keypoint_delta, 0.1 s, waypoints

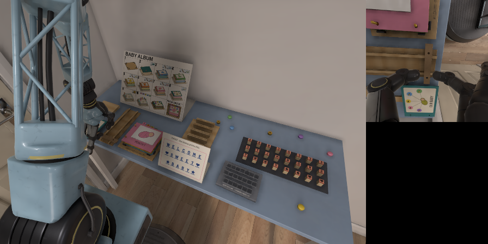R -410 685 591, 0 100 -1, -43 -1 -90, 27, tips 0 -28 158, 30 124 157, 0 22 160, -30 124 157. Base. Camera 1540, -3 73 68, 100 4 0

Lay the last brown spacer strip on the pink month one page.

R500511499498500496502500504t500501500i500500501m500499500r500501500 B499500500
